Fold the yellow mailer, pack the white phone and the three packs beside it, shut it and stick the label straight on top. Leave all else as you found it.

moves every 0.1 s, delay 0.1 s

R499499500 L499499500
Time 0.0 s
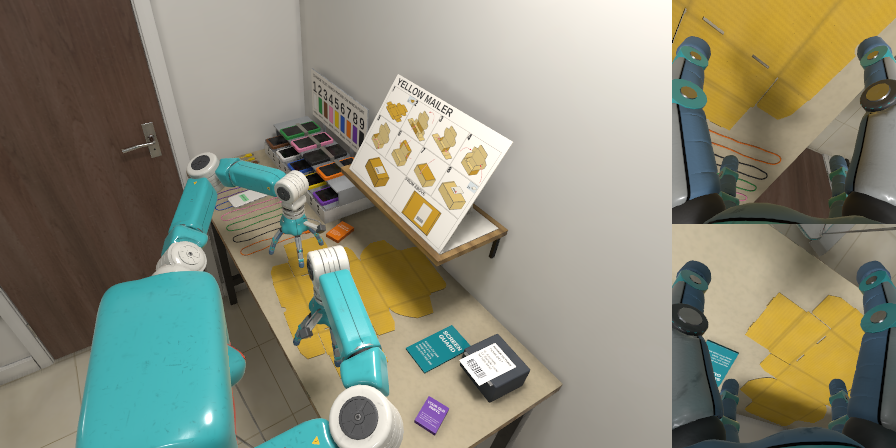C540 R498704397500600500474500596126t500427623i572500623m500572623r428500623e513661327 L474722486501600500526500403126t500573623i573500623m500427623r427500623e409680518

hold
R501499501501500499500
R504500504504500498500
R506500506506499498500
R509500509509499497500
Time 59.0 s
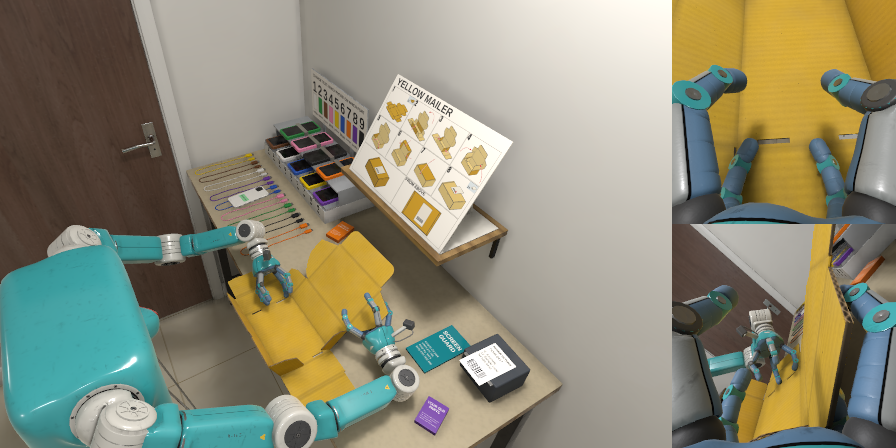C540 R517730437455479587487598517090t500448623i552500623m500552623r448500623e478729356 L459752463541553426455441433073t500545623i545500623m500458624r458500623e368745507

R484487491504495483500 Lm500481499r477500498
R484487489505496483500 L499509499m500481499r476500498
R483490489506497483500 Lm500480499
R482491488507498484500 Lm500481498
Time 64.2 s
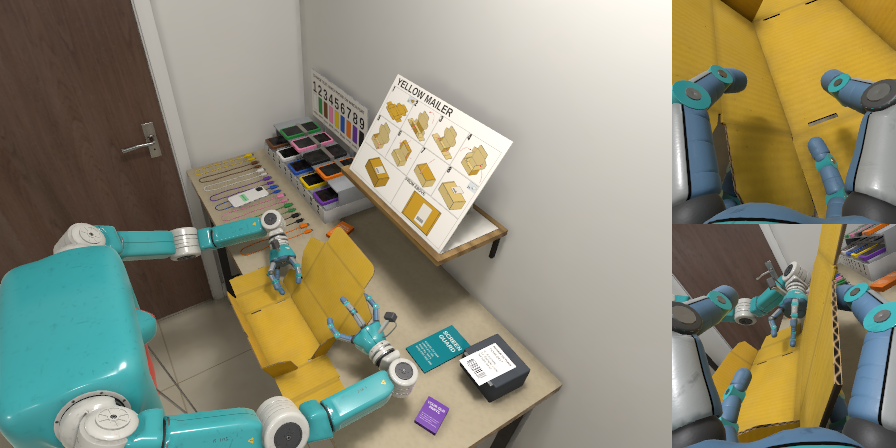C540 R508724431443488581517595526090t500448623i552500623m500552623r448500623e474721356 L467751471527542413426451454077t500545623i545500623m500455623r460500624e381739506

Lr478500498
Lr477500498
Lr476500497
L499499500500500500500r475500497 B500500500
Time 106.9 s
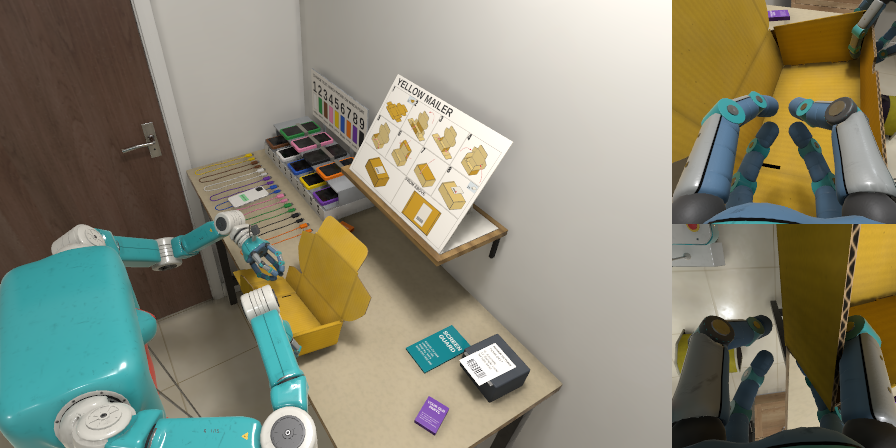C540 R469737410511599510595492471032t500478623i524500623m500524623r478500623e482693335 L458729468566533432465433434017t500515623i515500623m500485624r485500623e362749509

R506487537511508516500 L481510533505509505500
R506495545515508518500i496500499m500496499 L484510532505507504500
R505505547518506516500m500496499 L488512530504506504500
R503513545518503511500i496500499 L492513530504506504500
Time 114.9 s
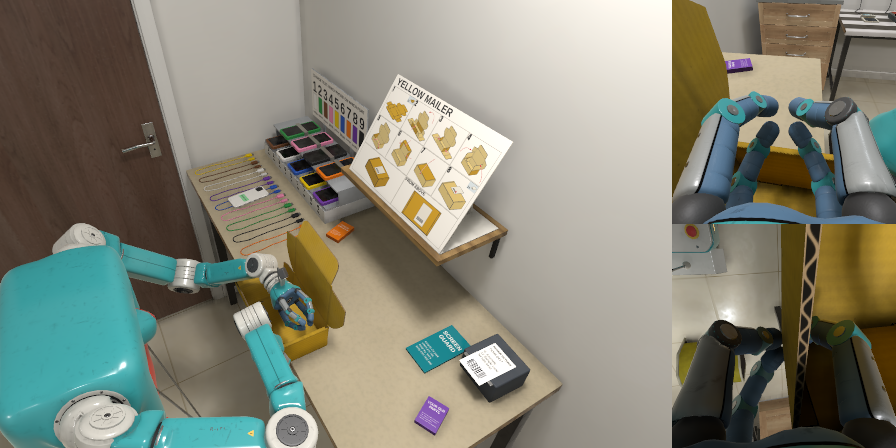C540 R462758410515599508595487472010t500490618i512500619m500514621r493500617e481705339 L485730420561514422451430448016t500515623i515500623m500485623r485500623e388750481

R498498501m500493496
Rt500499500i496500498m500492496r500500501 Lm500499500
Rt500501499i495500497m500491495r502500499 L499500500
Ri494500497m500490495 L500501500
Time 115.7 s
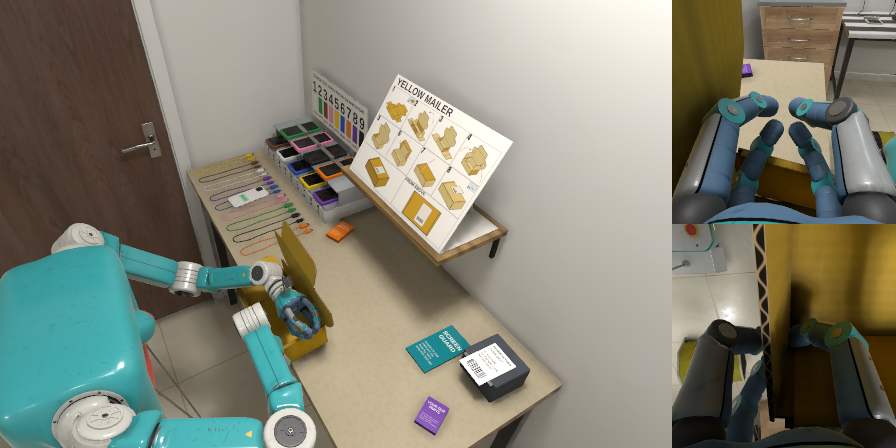C540 R461758410516598508595487471012t500490618i512500619m500515621r493500617e481705339 L487731417562513422449431448008t500515623i515500623m500493620r485500623e389750479

Rr503500498 L504522500m500489504
Ri494500497m500489494r502500499 L504524500m500485506e495509492
Rt500499500i496500498m500491495r501500500 L503523500499500503500m500483507e495509492
Rt500498501i497500499m500492496r499500501 Lm500481508
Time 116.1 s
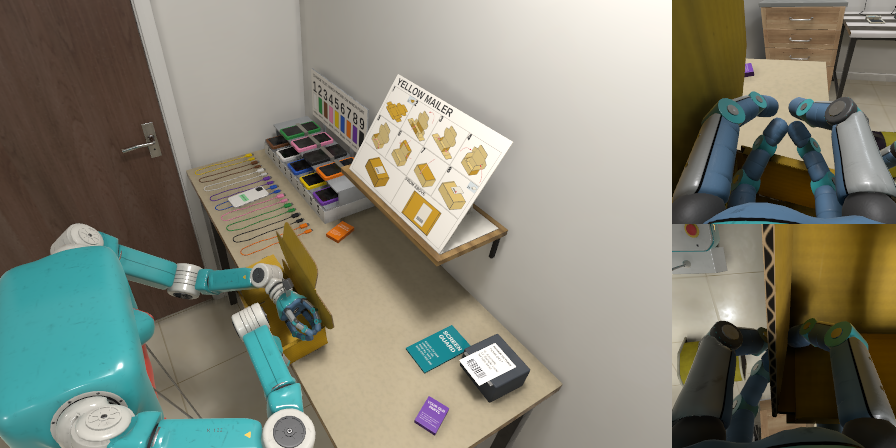C540 R461758410516598507595487471011t500490619i512500619m500515621r493500617e481705339 L487733417562512423449432448006t500515623i515500623m500495619r487500622e389751477

R504501501500500501500i498500499m500493496 L504501501500500501500m500479508r497500501
Rr499500500 Lm500477507
Rt500499500 Lm500479506
L503509499m500483504r499500500
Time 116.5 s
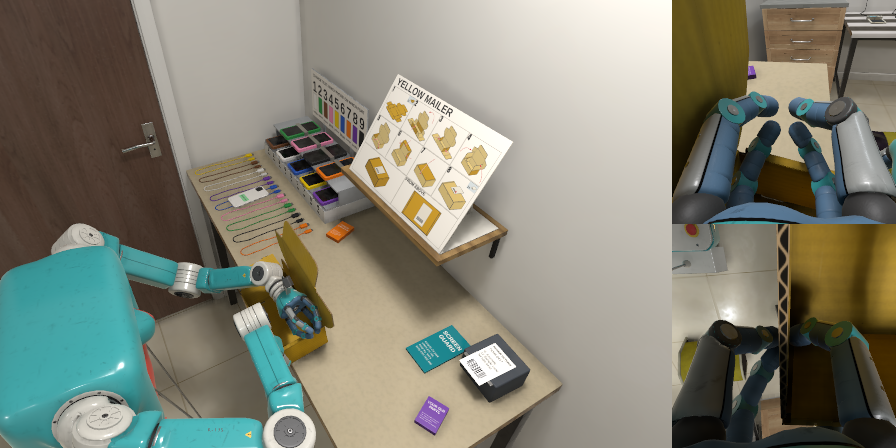C540 R462758410515599507595487471012t500488619i513500620m500514621r492500618e481705338 L487731418563512423448433447016t500515623i515500623m500485624r485500623e389750478

R501500501 Lm500484503r501500500
L504501500500500501500r501500500e500498505
Le501495510
L503503501m500490502e501494512
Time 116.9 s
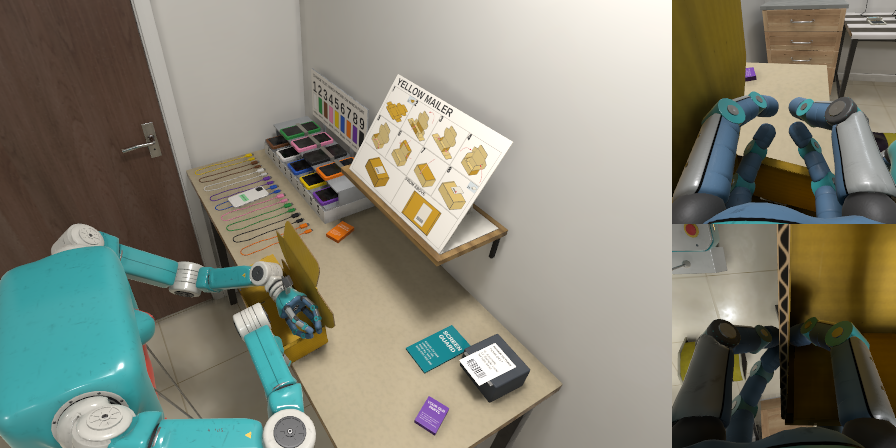C540 R462758410515599507595488471012t500488619i512500619m500514620r492500618e481705338 L488730418563512423448433447024t500515623i515500623m500477625r485500623e390749480

Lm500495501e499495511
Ri497500498m500493497 L500499501500500500500m500498501e500500500
Rt500502499i494500497m500491496r503500499 Lm500501500
Lm500503499
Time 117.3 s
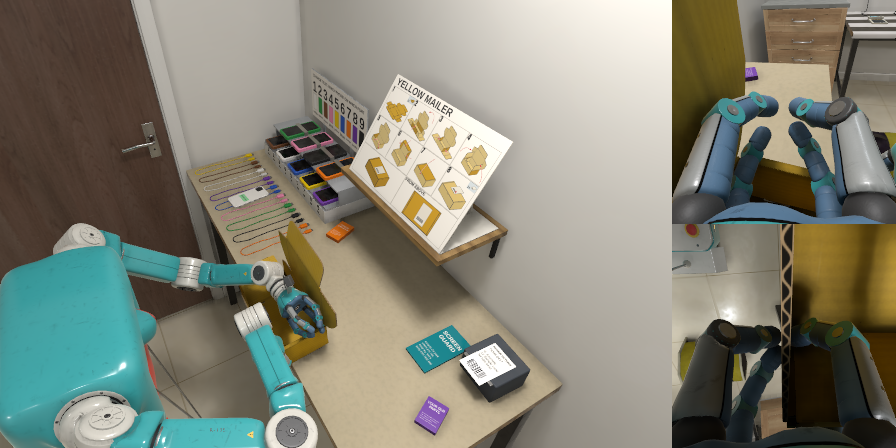C540 R462758410515599507595488471012t500488619i512500619m500514620r492500618e481705338 L488730418563512423448433447026t500515623i515500623m500475626r485500623e390748482

Rt500503499i493500497m500489495r504500498 Lm500505499
Rt500502499m500489494 Lt500501500m500505498r499500500
R500499501499500502500 L499500498m500506498
R501497501497500505500t500499500i494500497m500490495r502500499 L499500497499501502500m500505498
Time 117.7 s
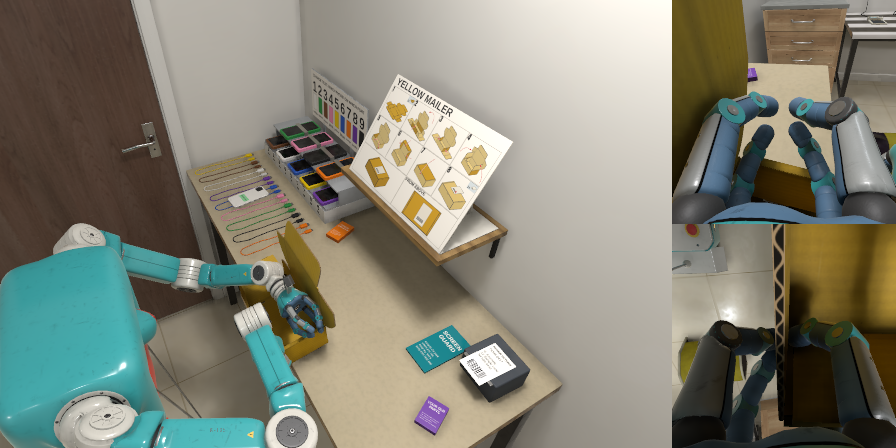C540 R462758410514599507595488471010t500490618i512500619m500514620r493500617e481705339 L488730418563512423448433447022t500515623i515500623m500480624r485500623e390748482

R501496501496500507500i495500498m500491496r501500500 L499500497m500504499
R501496502496500507500t500499501i496500498m500492496r500500499 L499500498499501502500
R501496502496499507500i495500498r501500499 L498500497500501502500
R501495501497499507500i495500497m500491495 L498500497500501502500
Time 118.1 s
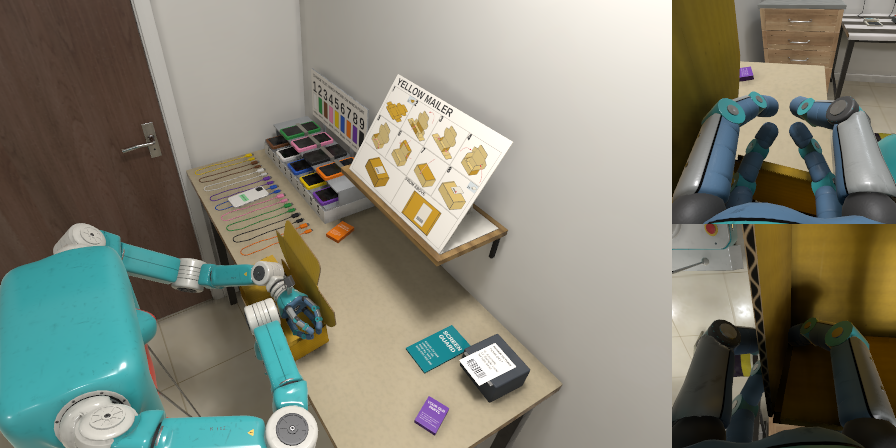C540 R463757410504600500596496472011t500489619i512500619m500514621r493500617e481705340 L488730417561513422449431449018t500516623i515500623m500484623r484500623e390748481

R500496501498500505500m500491496 L499500497
R499497501i496500498m500492496r501500500
Rm500493496r499500500
Rt500499500i497500498m500493496
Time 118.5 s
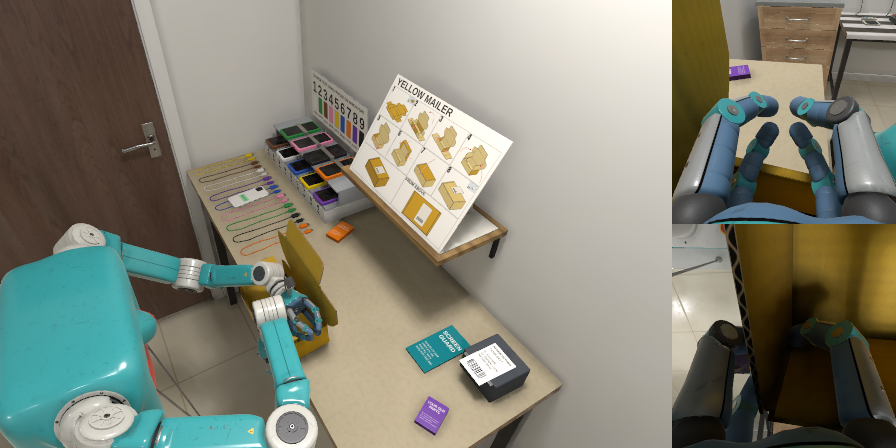C540 R463757410500600498596500471012t500489619i512500619m500514621r492500618e481704341 L488730416561514422450430449018t500516623i515500623m500485623r484500623e391748481

Ri498500499m500494497r499500500 L499499499
Ri497500499m500493497 Le501494510
Rt500501500i495500498m500491496r502500500 L499499499500500501500e503484523
Rt500502499i493500497m500490495r504500498 Le505477529
Rm500490495 Le506475528
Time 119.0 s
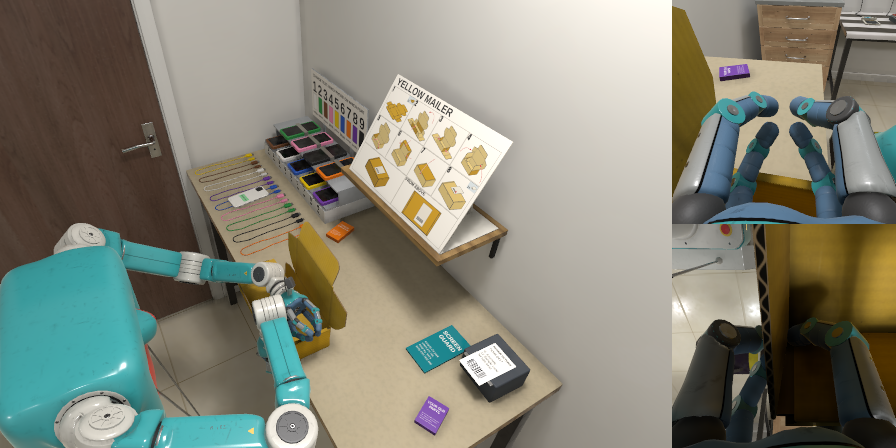C540 R463756411500600498596500472011t500489619i512500619m500514620r493500618e481704341 L488730416561514422450430449018t500516623i515500623m500485623r484500623e392742489

Ri495500497m500491495r501500499 Le506474525
Rt500497502i499500500m500496499r496500502 Le506472522
Rt500496502i501500500m500497499r495500502 L499499501499500500500e506472518
Rt500495502i502500501m500499500r494500503 Le506474514
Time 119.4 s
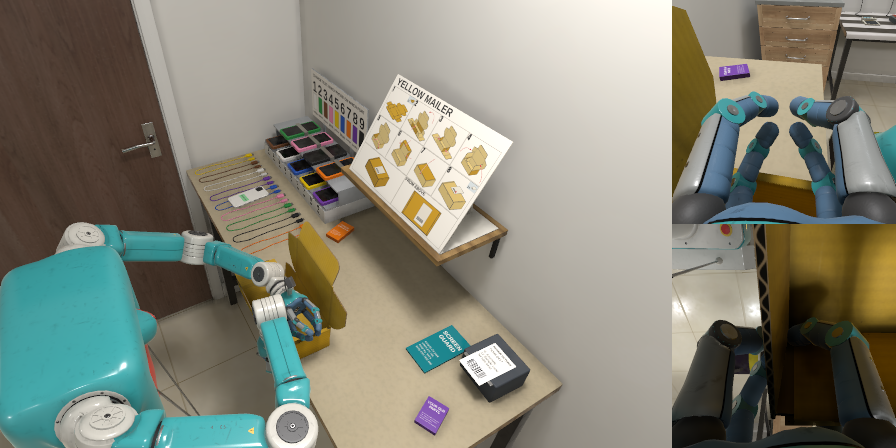C540 R463756411500600499596500472013t500487620i513500620m500514621r491500618e481704341 L487730416560513421450430449018t500516623i515500623m500485623r484500623e394730499

Rt500498501m500498499r497500502 L500499501
Rt500501499i498500499m500495497r501500499 L500499500e502492503
Rt500505498i493500497m500491496r507500497 Le501496502
Rt500506497i491500495m500490494r509500495
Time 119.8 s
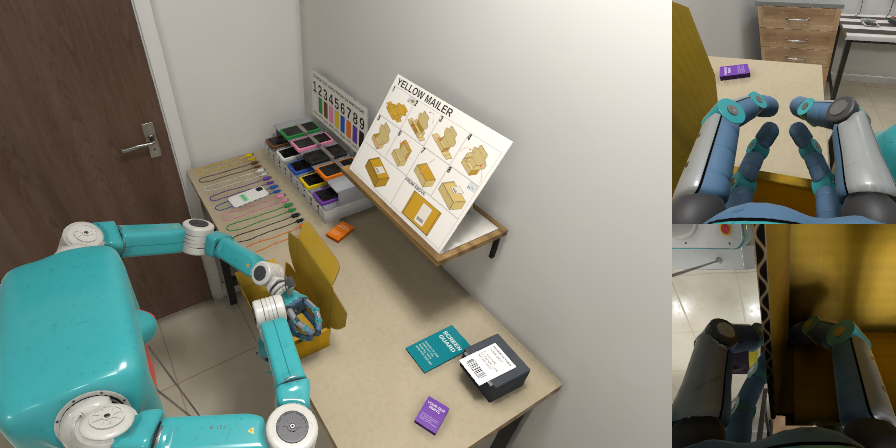C540 R463756411500600498596500472013t500487620i514500620m500513620r490500619e481704341 L488730416560513421450430450018t500516623i515500623m500485623r484500623e396725501

Rt500505497i490500494m500488493r508500495
Rt500502499i492500496m500490495r504500498 L499499500
Rt500497501i498500499m500496498r497500501 L500507501
Rt500496502r496500502 L502516502
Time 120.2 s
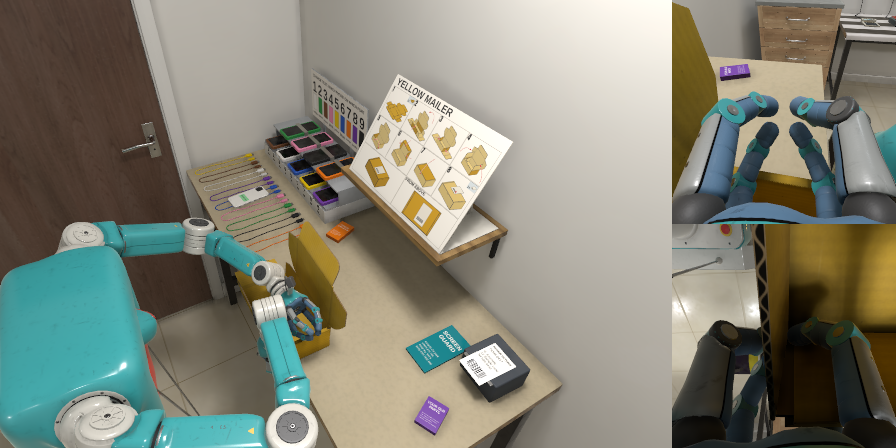C540 R463756411500600499596500472009t500490619i513500619m500513620r493500617e481704341 L488732417560513421450430450018t500516623i515500623m500485623r484500623e395727501

Rm500497499 L502517501
Rt500500501i496500499m500495498r500500501 L500513500
Rt500504498i492500496m500491495r504500497 L500513501501499500500
Rt500505497i490500495m500488494r507500496 Lr495500501
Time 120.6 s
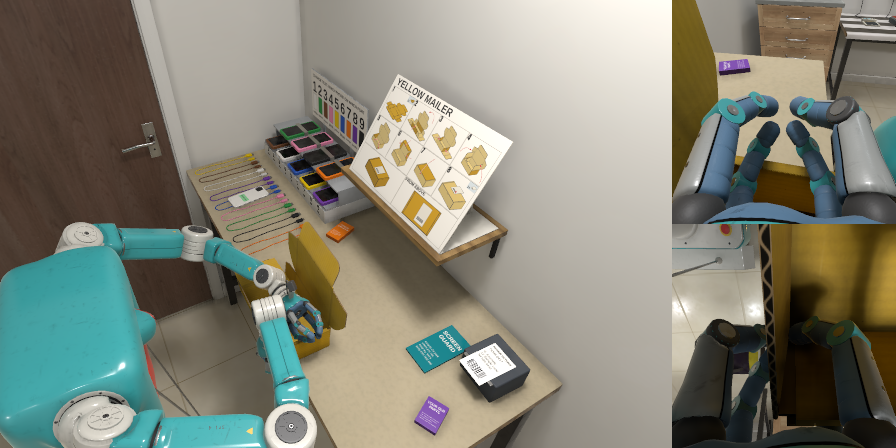C540 R463756410500600498596500471012t500488620i513500620m500514621r492500618e481704341 L488735417561513421450429450015t500516623i515500623m500487622r489500622e394731499

Rt500503498i491500495m500489494r505500497 Lm500497501r493500502
Rt500501500i493500497m500491496r501500500 Lm500496501
Rt500499501i494500497m500492496 Lm500495501r491500503
Rm500493496 Lr490500503
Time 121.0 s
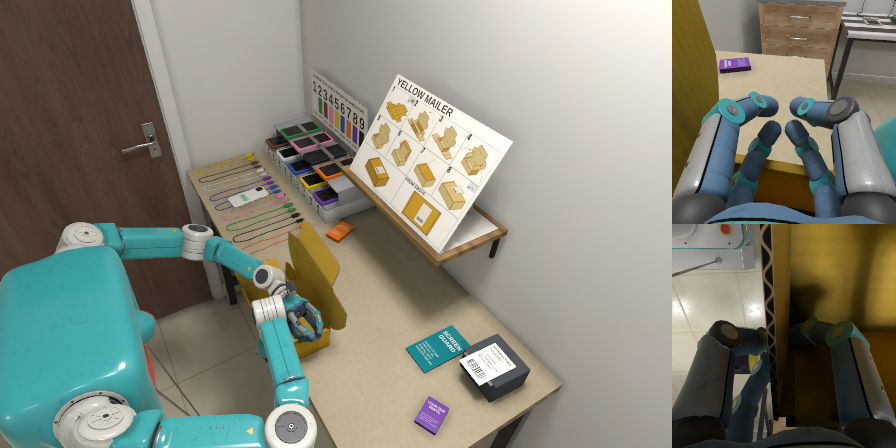C540 R463756411500600498596500471009t500490619i513500620m500513620r494500617e481704341 L488735417561513422451429450014t500516623i515500623m500488622r489500621e395730499

Rt500499501i495500498m500494497r499500501 Lm500493502r489500503
Rt500498500i496500498r498500501 Lr488500503
Rm500495497 L500511500501500499500m500492503r487500504
Rt500494503i505500503m500505503r490500505 Lm500491503r486500504
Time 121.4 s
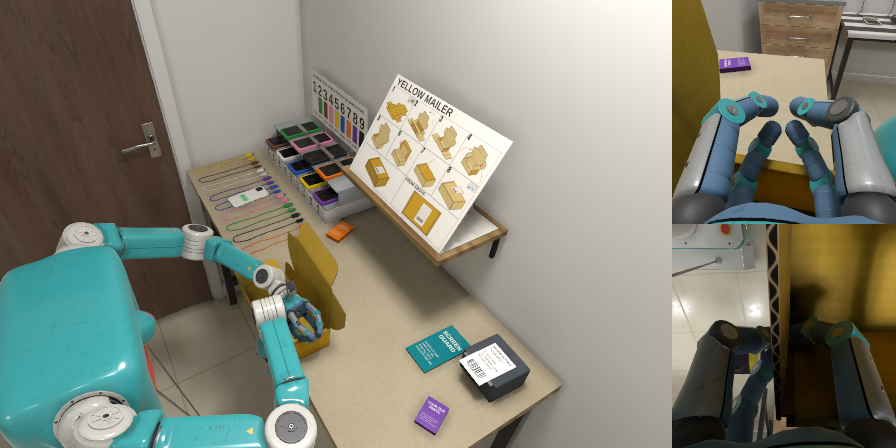C540 R463756410500600498596500471012t500488619i514500620m500513620r492500618e481704341 L488735417561514422451429450015t500516623i515500623m500488622r489500622e395730499

Rt500494504i505500504m500505504 Lm500491503r485500504
Ri505500504m500506504 Lm500491503r485500504
Ri502500502m500503502r496500502 L500510499m500491503r485500504
Ri499500500m500500499 Lm500491502r485500503
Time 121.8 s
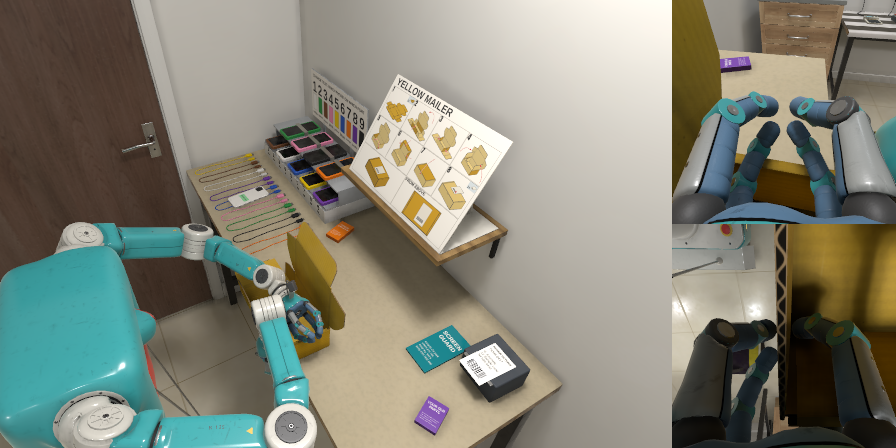C540 R462756411500600499596500472023t500482623i519500624m500519624r484500622e481704341 L488735417561514422451429449017t500516623i515500623m500486623r487500623e395730499

Ri499500499 Lm500491502r485500503
Rm500499499 Lr485500503
Rt500498500i502500499m500502500r497500500 Lr485500503
R501499500501500499500t500494500i506500500m500506500r493500500 Lr485500503
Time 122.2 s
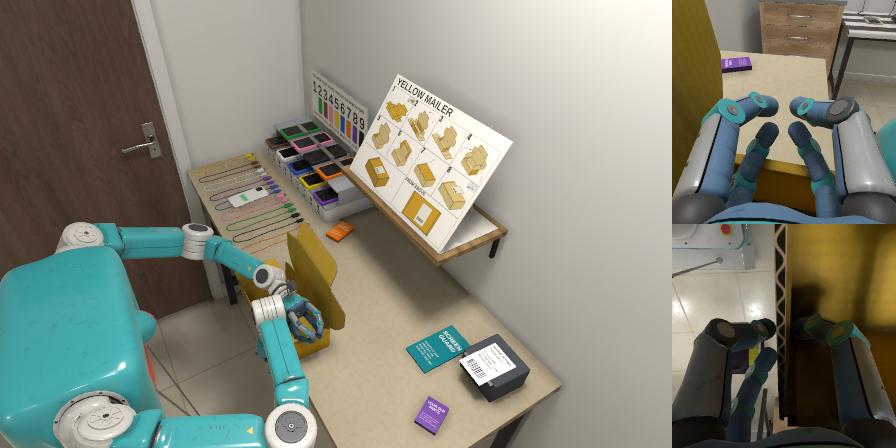C540 R462756411500600498596500472023t500482623i518500623m500518623r482500623e481704341 L488735417561514422451429449018t500516623i515500623m500484623r486500623e395729499

R501499500503500497500i506500500 Lr485500503
R502500499503500495500 Lr485500503
R502500499503500494500
R502499500503500494500 L499511499r484500503
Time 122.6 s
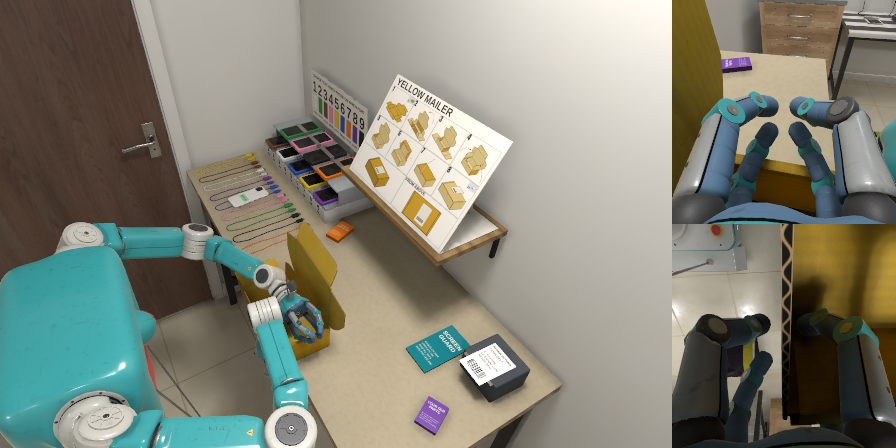C540 R463756411506600503596495472034t500476623i523500623m500524623r476500623e481704339 L488735417561514422451429449018t500516623i515500623m500484623r485500623e395729499

R501499500503501495500
R502499500503501495500 Lm500493502
R502499500503500495500
R501489499502500496500
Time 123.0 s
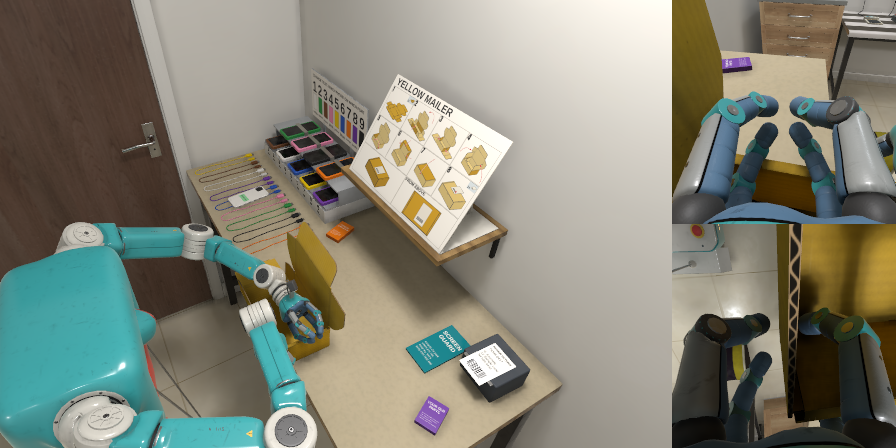C540 R464756411514599507595488471034t500476623i524500623m500524623r476500623e481704338 L489735417561514422451429449019t500516623i515500623m500483623r485500623e395729499

R500476499 Lm500494502
R499466499
R499462499
R499464499 L498509499
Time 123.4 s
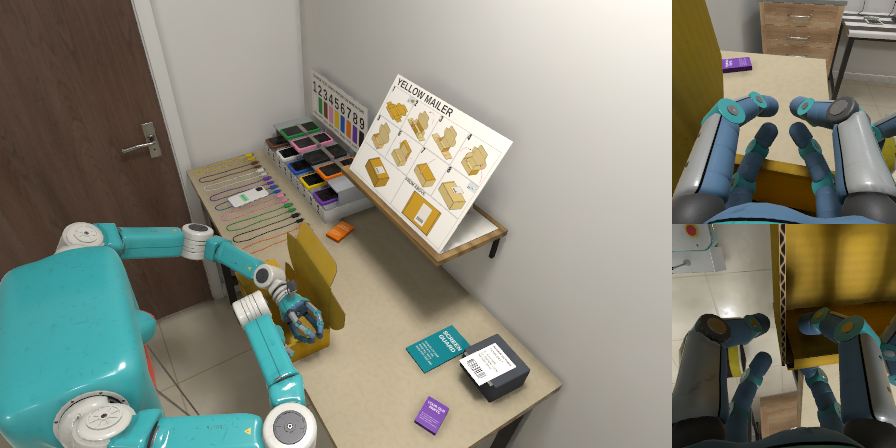C540 R463743410516598508595487470034t500476623i524500623m500524623r476500623e482697339 L489735417561514422451429449019t500516623i515500623m500483624r484500623e395729499

R499469500 L498505500m500495501
R500480500 L496496503
R500491500 L494486505m500497501
L495484505m500502500r491500502
